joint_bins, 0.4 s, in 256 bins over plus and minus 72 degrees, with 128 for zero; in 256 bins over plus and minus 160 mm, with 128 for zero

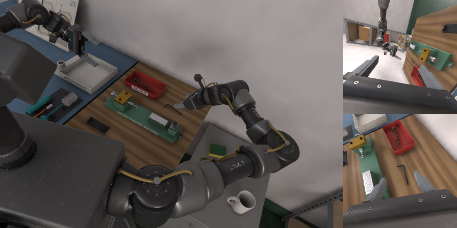R joints 82 58 -79 101 -55 9 -107, 588 -277 108, 33 58 -74, 88 -48 1, 75. L joints 86 36 -76 74 -55 60 -43, 579 117 252, -27 -93 -26, 8 24 -97, 110. Torso joints 648. Base. Camera -79 -260 790, 64 2 -76, 21 -96 16

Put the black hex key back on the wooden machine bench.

137 135 134 144 118 132 142 255 128 128 128 127 128 128 128 255 128 128 128 128
